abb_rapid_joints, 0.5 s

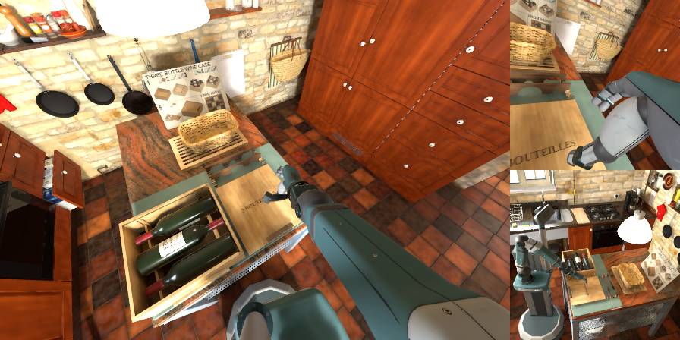R joints -81 3 129 0 27, 105 501 1139, -23 27 -93, 50 86 13, 74, tips 15 2 124, 21 91 126, 4 91 125. Torso joints 701. Base. Head 75 55. Camera -44 242 1642, 15 55 -82, 97 -26 0
MoveAbsJ [-81.3,2.9,128.6,0.5,27.0], vmax, fine, tool0;
g_MoveTo 73.8;
Set_thumb [15.0,2.4,124.5];
Set_index [20.9,91.1,125.6];
Set_middle [4.5,91.3,125.3];
Set_torso [700.7];
Set_base [0.0,0.0,0.0];
Set_head [74.9,55.1];

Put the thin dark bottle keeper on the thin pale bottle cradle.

MoveAbsJ [-81.4,3.0,128.6,0.5,27.0], vmax, fine, tool0;
g_MoveTo 74.2;
Set_thumb [15.1,2.9,124.4];
Set_index [20.9,91.3,125.6];
Set_middle [4.5,91.5,125.3];
Set_base [89.5,9.5,12.1];
Set_head [74.7,55.0];
